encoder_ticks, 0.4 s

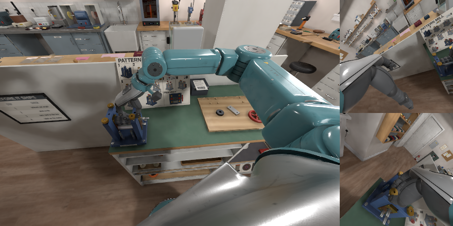R joints 95 40 -86 111 87 -56 5, 454 -56 1047, 0 1 -100, 40 92 1, 17, tips 15 30 124, 24 62 126, 7 63 125. L joints 120 48 -57 110 89 -115 59, 413 230 1322, 0 0 -100, -100 0 0, 96, tips 15 12 123, 21 -106 124, 4 -106 125. Torso joints 330. Base. Head -30 48. Camera 129 -39 1384, 58 -33 -74, -50 -87 0
3131,2502,1065,3310,3042,1413,2106,17,15,30,124,24,62,126,7,63,125,3412,2591,1400,3295,3061,743,2721,96,15,12,123,21,-106,124,4,-106,125,330,0,0,2048,1707,2593

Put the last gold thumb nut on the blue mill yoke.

3119,2503,1060,3310,3029,1422,2106,3,18,49,118,22,52,122,6,54,121,3412,2591,1400,3295,3061,743,2721,96,15,12,123,21,-106,124,4,-106,125,330,0,0,2048,1707,2593
